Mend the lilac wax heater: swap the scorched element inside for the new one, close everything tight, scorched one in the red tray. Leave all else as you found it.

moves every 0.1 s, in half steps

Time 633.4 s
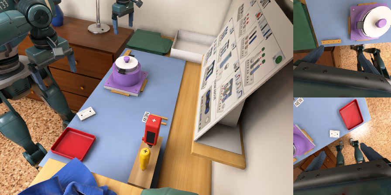C546 R433602366499600500445500417110e381563315 L478604475500600500445500417110e423552526

hold
B502498501
B506492503
B512484505
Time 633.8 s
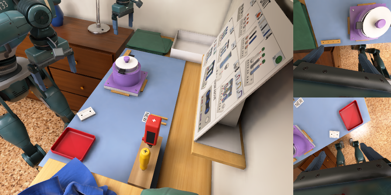C546 R434602364499600500445499416110e382563313 L478604474500600499445500416110e423552525

B518476507
B522471509
B523469509
B523470509
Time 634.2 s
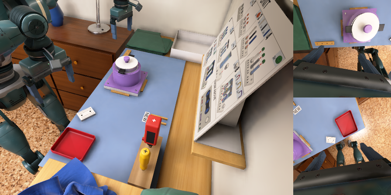C546 R436602350499600500447500415110e386563300 L477604461501600500447500415110e421552512

B521473509
B518477508
B513484505
B506492502
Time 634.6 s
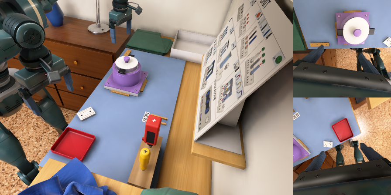C546 R439602340499600500449500414110e389563287 L478604452501600500449500414110e420552501

hold
hold
hold
hold
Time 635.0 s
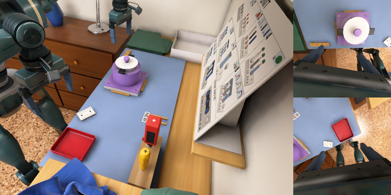C546 R439602341499600500449500414110e389563287 L477604452500600500449500414110e420552501

hold
hold
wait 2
R501500504502500500500
R500500510504502499500
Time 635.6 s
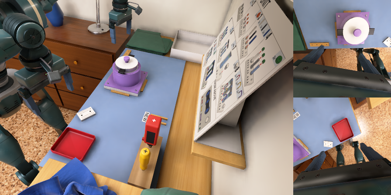C546 R439602342499600501449500414110e390563287 L477604452501600500449500414110e420552501

R500500516509504498500e497494497
R501500521513504499500e493490494
R500500527515506499500e498490500
R500500535519508498500e497492497
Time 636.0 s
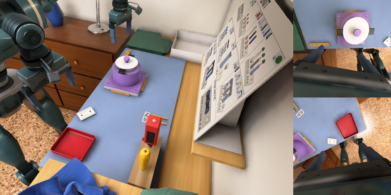C546 R439602346500600509446508416110e389562287 L477604452501600500449500414110e420552501

R501496541521510497500e493490494
R500494545525512500500e495488497
R500492551529514501500e495490497
R501486556533516501500e491486494
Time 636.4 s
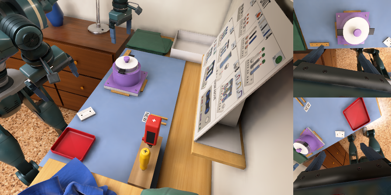C546 R439600357503595530438525426110e388559286 L477604452501600500449500414110e420552501

R501482558534520502500e489482493
R503476558538522503500e489482493
R505470559542526506500e489484493
R509462560543530508500e489484493
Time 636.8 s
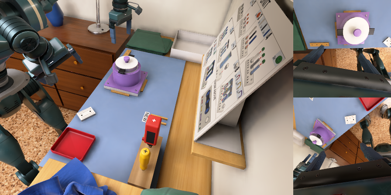C546 R440595370508583555424541449110e385555285 L477604452501600500449500414110e420552501

R513458557545532510500e487480493
R519450552549536511500e485478492
R524444545550540514500e483480492
R531440534552544516500e483480492
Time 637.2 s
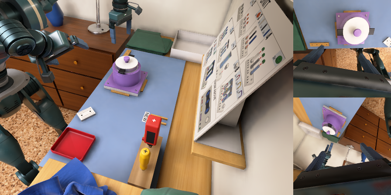C546 R444584381520560577411544489110e383551284 L477604452501600500449500414110e420552501

R542436522553548519500e483480492
R550434508555550519500e483478494
R558434491555554519500e481478493
R564436472557558521500e481478493
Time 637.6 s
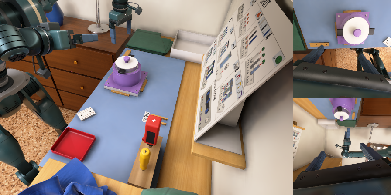C546 R454571382542535583410528534110e379546282 L477604452501600500449500414110e420552501

R568440454557560521500
R570448436559562522500
R567458423562564525500
R563472414567566530500e488486499
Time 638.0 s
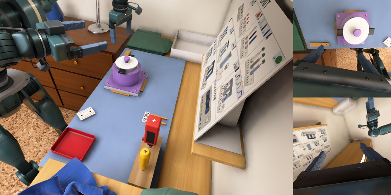C546 R471559366578510562441482578110e375541281 L477604452501600500449500414110e420552501

R555492416573566540500e499494504
R542518428577562547500e507500506
R530536441575556548500e514504509
R519552447571554547500e516508510
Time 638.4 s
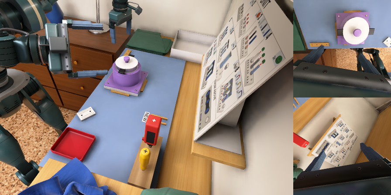C546 R479564351595515528492427567110e376541282 L477604452501600500449500414110e420552501

R507560444565556546500e515508508
R495566441559556547500e511510505
R484566437551556545500e506510499
R475566431543556545500e503510497
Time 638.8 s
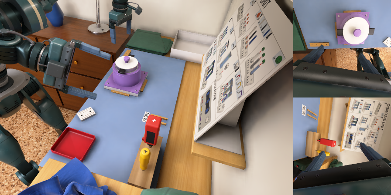C546 R477578338591542499541412524110e378543283 L477604452500600500449500414110e420552501

R464560428537554546500e498512491
R455554428531550544500e493512488
R447546428524546545500e489510485
R439536434521542544500e486510482
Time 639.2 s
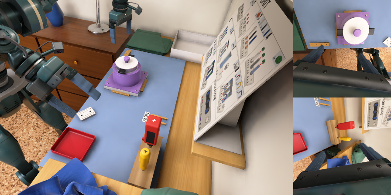C546 R466589322567571481570430485110e377546280 L477604452500600500449500414110e420552501

R433530443521536544500e486512482
R431524453521528544500e484512482
R431518463519522541500e485510484
R432512474518518539500e485510484
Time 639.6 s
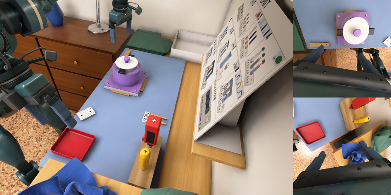C546 R451594313538591482582459461110e373548276 L477604452501600500449500414110e420552501

R437506481516514537500e487508487
R440502486517512533500e488508489
R447500492516508528500e488508489
R452496495514506526500e490506491
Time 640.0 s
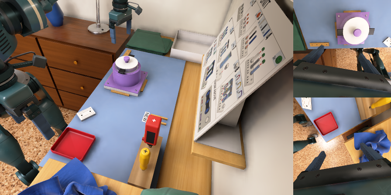C546 R438594310514599492586484451110e370550273 L477604452501600500449500414110e420552501

R460494497511504521500e493504494
R466494498508502516500e493506494
R474494498507500514500
R482496498506500512500
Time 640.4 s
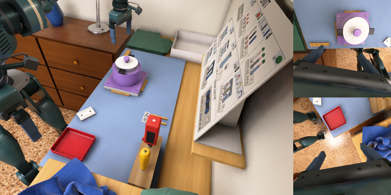C546 R432593310503600498586497450110e368551272 L477604452501600500449500414110e420552501

R490498500
R496498501501500502500
hold
hold
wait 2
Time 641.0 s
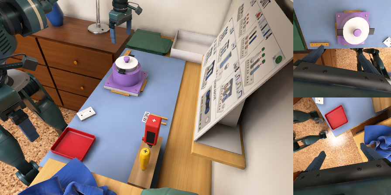C546 R430592310500600500586500450110e368551272 L477604452501600500449500414110e420552501

L499502498
L496504493498500501500
L493506488493500503500e501514504
L490508481491502504500e503522507
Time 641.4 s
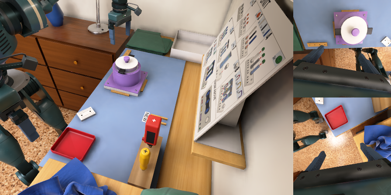C546 R430592310500600500586500450110e368551272 L476605450499600497449497414110e420553501

L487508474489502504500e505526505
L483510465488502506500e507534506
L479510458486504505500e510536502
L476508451484506507500e512536501
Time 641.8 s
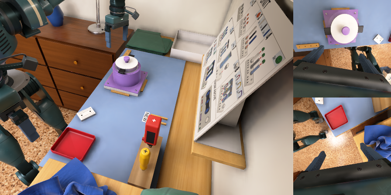C546 R430592310500600500586500450110e368551272 L472607442495599487447487416110e422560502

R500500500 L476506443484508507500e522540495
L472504436484512507500e527542492
L469498431484514507500e531542489
L465492428486516505500
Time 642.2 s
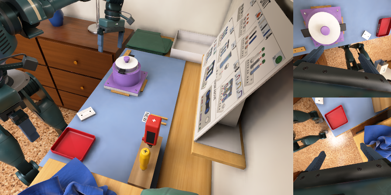C546 R430592310500600500586500450110e368551272 L466607428489597476440475424110e427569500

L462488427488518506500
L458484426489520504500e543526473
Re500496502 L457480428491524502500e545516467
L454478432496526499500e548508462
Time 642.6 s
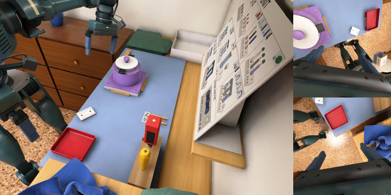C546 R430592310500600500586500450110e368551272 L457604414483595473430469435110e436575495

Re500498502 L448472432499528498500e549496456
L450472443501526496500e547488458
Re500508498 L453474456504524493500e539480458
L453476464506522491500e534472461
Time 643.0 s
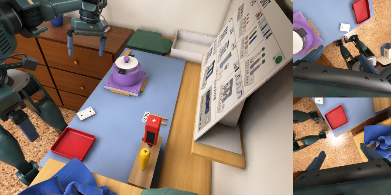C546 R430592310500600500586500450110e368551272 L446598402482596478418474450110e446572485

L457478472509520490500e530464460
L462482479511520490500e526460461
L466484486511518488500e521462464
L471486491511514486500e516460469
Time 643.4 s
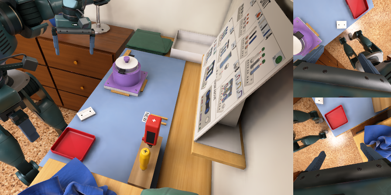C546 R430592310500600500586500450110e368551272 L439595398488598487410483459110e452564476

L474490496511510488500e510462474
L480492499511508488500e508466475
L485494503511508490500e503466478
L489494502508506492500e502472484
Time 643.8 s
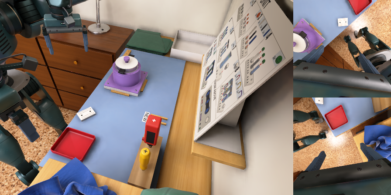C546 R430592310500600500586500450110e368551272 L434593398497600497406496465110e453556471

L491494502506504493500e501480488
L493496503505502495500e500484492
hold
hold
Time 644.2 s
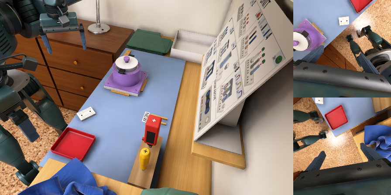C546 R430592310500600500586500450110e368551272 L433592398500600500406500466110e454553469

hold
L515500479500514500460
L528502457500528500460
L535502447500534500460
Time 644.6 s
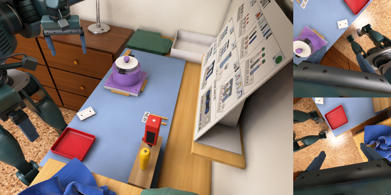C546 R430592310500600500586500450110e368551272 L437593392500600500402500479091e456553464

L537500449500534500460
L534500450498534500465
L534502450498532500500
L535502449500532500500e512496456
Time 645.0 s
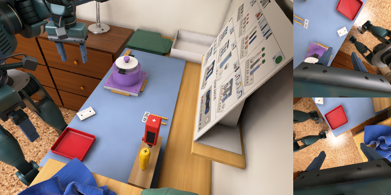C546 R430592310500600500586500450110e368551272 L444593383500600500400500501060e459553454

L535500449500532500500
L535500449498534500500
L534500450498534500500
L535500449499532498500
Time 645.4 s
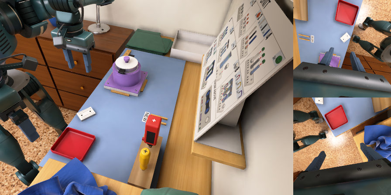C546 R430592310500600500586500450110e368551271 L452592370499600500404499529052e462553444

L535500449500532500500
L534502450500534500500
L531502454498530500500
L519500472498518500500
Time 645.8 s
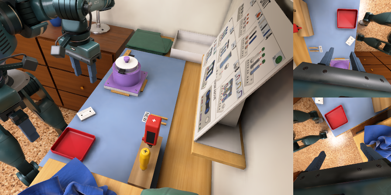C546 R430592310500600500586500450110e368551271 L459593360499600500413499550052e463555434

hold
hold
L500500500
hold
B501503502
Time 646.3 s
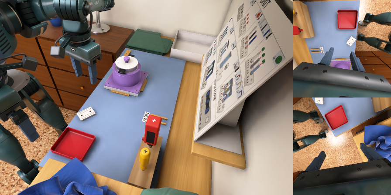C546 R430592310500600500586500450110e368551271 L460592360499600500414500551052e463555433

B503509506
B505515511
B507520516
B509525520
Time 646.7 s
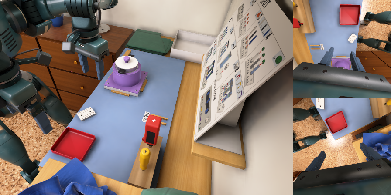C546 R436592315500600500587500452110e376551276 L464592365500600500413500549052e466555440

B510529523
B511532525
L501500502 B512534526
B512535528
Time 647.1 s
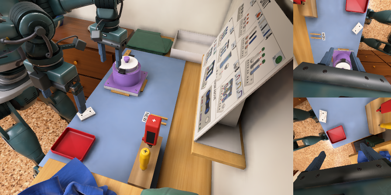C546 R451592331500600500591500458110e396551288 L476592383500600500409500542052e473555458

B512536528
B512535527
B511533526
B510530524
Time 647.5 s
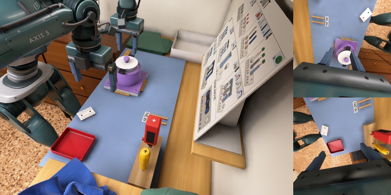C546 R470592353500600500594500467110e416551303 L490593407499600499406500534052e479555479

B509526521
B508522517
B506517513
B504511509
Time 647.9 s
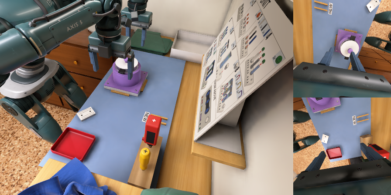C546 R479592365500600500596500471110e429551314 L496593421499600499404500529052e482555493

B502505505
hold
hold
hold
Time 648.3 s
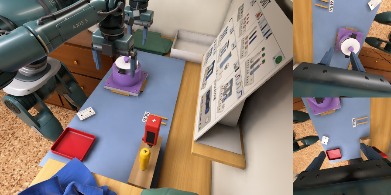C546 R481592368500600500596500473110e430551315 L497592424500600499404500528052e482555495

hold
hold
E488499
E463497
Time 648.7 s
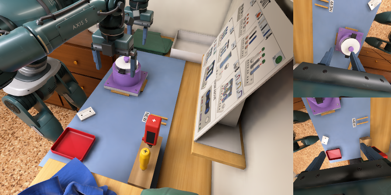C546 R481592368500600500596500473110e430551315 L497592424500600500404500528052e482555495

E429495
E398493
E380492
E379492
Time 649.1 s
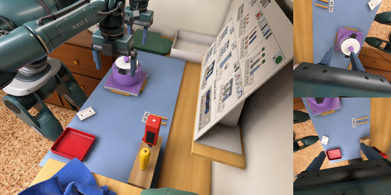C546 R481592368500600500596500473110e430551315 L497592424500600500404500528052e482555495

E396493
E429496
hold
hold
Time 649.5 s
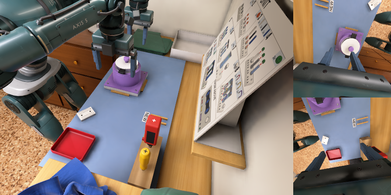C546 R481592368500600500596500473110e430551315 L497592424500600500404500528052e482555495

hold
hold
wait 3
R500506500 L500506500
R500520500e500518500 L500520500e500518500
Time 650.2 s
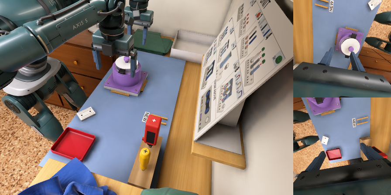C546 R481592368500600500596500473110e430551315 L497593424500600499404500528052e482555495

R500532500e500534500 L500532500e500534500
R500536500e500538500 L500536500e500538500
R500526500e500528500 L500526500e500528500
hold
